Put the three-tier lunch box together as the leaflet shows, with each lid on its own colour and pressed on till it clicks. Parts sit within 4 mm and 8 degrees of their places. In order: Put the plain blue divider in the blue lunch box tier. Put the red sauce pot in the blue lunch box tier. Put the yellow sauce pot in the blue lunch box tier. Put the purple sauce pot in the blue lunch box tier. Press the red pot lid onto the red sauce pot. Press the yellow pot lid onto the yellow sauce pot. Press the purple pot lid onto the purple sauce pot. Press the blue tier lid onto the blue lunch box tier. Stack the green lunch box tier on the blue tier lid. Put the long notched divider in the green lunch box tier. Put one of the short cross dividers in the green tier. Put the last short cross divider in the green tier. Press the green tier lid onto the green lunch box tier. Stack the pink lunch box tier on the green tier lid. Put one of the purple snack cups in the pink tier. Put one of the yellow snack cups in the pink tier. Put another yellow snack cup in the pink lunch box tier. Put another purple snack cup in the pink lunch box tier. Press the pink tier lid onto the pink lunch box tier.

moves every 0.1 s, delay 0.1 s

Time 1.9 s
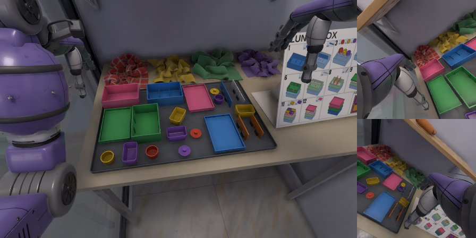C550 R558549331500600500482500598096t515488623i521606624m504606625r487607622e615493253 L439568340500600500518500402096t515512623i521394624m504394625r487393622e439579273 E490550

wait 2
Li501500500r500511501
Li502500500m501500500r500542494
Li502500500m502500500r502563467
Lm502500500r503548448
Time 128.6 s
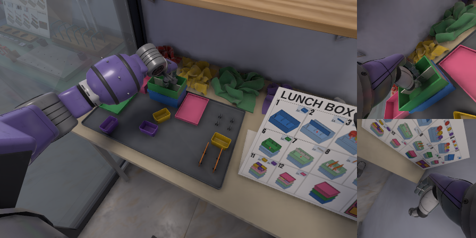C554 R580572247490555417568564535046t515516624i521578625m504578625r488579622e595477230 L489621382486598515453506412008t514464625i523440625m506441626r489458556e427576305 E524554

Lr501501505
Lr500501505
Lt501501500r500501505
Lr500501504
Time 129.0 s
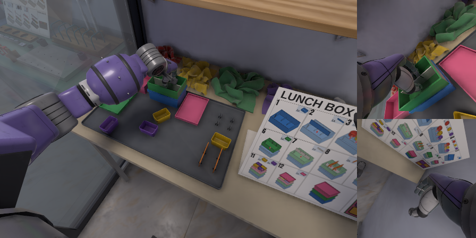C554 R580572247490555417568564535046t515516624i521578625m504578625r488579622e595477230 L489621382486598515453506412019t515470625i523436625m506436626r490459564e427576305 E524554

L500494500
L500484500
L503480495500503500500
L508482485500508501500
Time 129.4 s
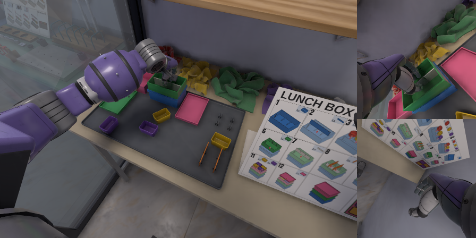C554 R580572247490555417568564535046t515516624i521578625m504578625r488579622e595477230 L489615381486598515451507413019t515470625i523436625m506436626r490460566e426574305 E524554

L511487477500512501500
L513495472499515501500e487495497
L516500469499517501500
L517501468499518501500
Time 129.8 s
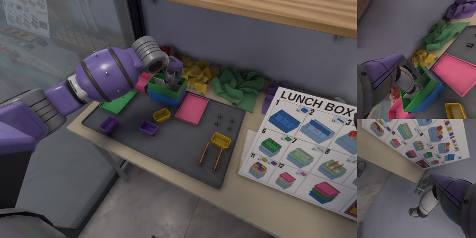C554 R580572247490555417568564535046t515516624i521578625m504578625r488579622e595477230 L495612370488598518433505426019t515470625i523436625m506436626r490460566e421572304 E524554

L517502467499518501500
L516503465500518501500
L516504466500518501500
L517504466500518501500
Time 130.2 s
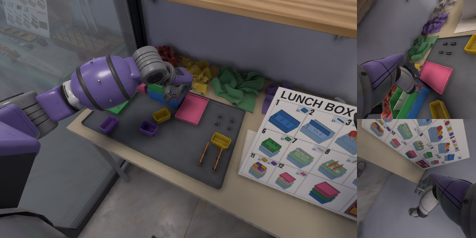C554 R580572247490555417568564535046t515516624i521578625m504578625r488579622e595477230 L502613355492597521415504447019t515470625i523436625m506436626r490460566e418573302 E524554

L517504466500519501500
L517505466499518501500
L517505466499518501500
L517506466500519500500
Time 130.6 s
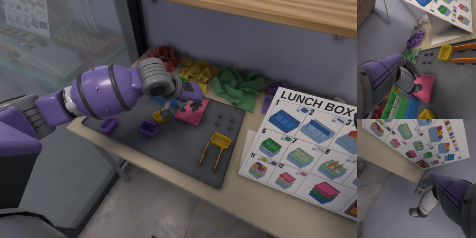C554 R580572247490555417568564535046t515516624i521578625m504578625r488579622e595477230 L510615340496597523404502473019t515470625i523436625m506436626r490460566e418573302 E524554

L517506467501519500500
L517506466500518501500
L517506466500518501500
L517507466500518501500
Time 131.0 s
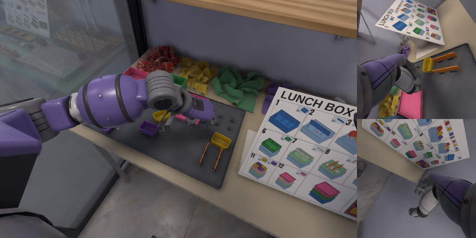C554 R580572247490555417568564535046t515516624i521578625m504578625r488579622e595477230 L518618324502597524400502501019t515470625i523436625m506436626r490460566e420575302 E524554

L516507467501518501500
L517508466501519500500
L516509468500518500500
L516510469500517501500
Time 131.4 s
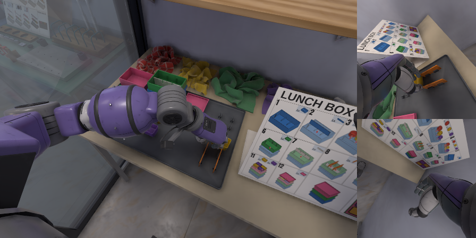C554 R580572247490555417568564535046t515516624i521578625m504578625r488579622e595477230 L525621310508597524404501528019t515470625i523436625m506436626r490460566e425578302 E524554

L514512473501514501500
L510514480500511500500
L505512487500507500500
hold
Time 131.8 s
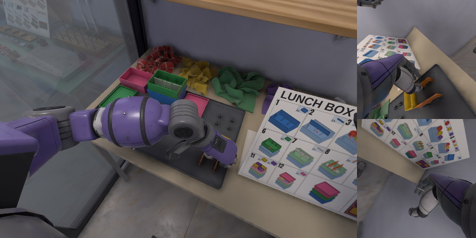C554 R580572247490555417568564535046t515516624i521578625m504578625r488579622e595477230 L529627301511597524410499544019t515470625i523436625m506436626r490460566e430581302 E524554

L500501499
hold
hold
L500504500
L500509500499500499500
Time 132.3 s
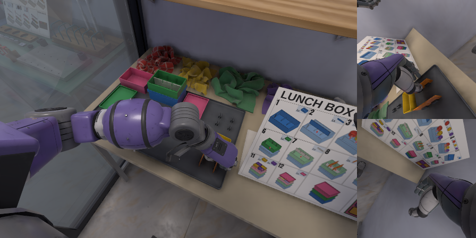C554 R580572247490555417568564535046t515516624i521578625m504578625r488579622e595477230 L529628300511597523410499544019t515470625i523436625m506436626r490460566e430581301 E524554

L500511500
L500512500500500500500
L500511500
L500508500
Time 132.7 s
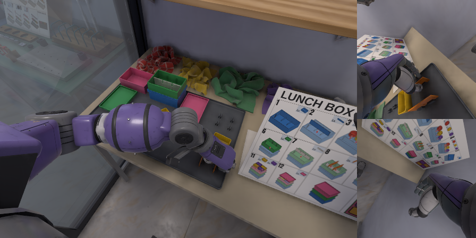C554 R580572247490555417568564535046t515516624i521578625m504578625r488579622e595477230 L529632300512597523411500545019t515470625i523436625m506436626r490460566e430583300 E524554

L500505500
hold
hold
Lt500496500i500502500m500504500
Lt500494500i500505500m500506500
